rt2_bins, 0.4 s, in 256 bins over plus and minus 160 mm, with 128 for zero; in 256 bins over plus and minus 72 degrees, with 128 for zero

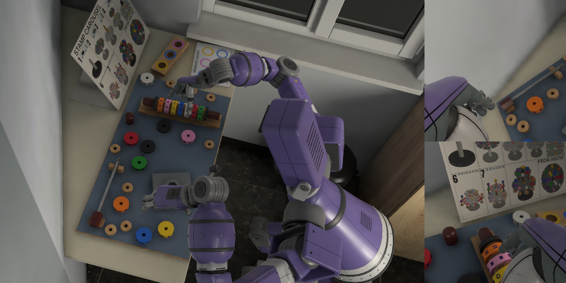R 563 -278 127, 16 48 -86, 75 -63 -21, 72, tips 15 -12 123, 15 106 124, 6 44 74, -10 40 66. L 490 162 243, 0 0 -100, -100 0 0, 96, tips 15 12 123, 21 -106 124, 4 -106 125, -13 -107 122. Base. Camera 390 740 1539, 2 -54 -84, -97 -21 12

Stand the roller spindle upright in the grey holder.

0 155 167 140 116 126 125 65 128 128 128 128 128 128 128 128 128 128 128 128 128 128 128 128 128 128 0 128 128 128 128 128 128 128 128 128 128 128 128 128 128 128
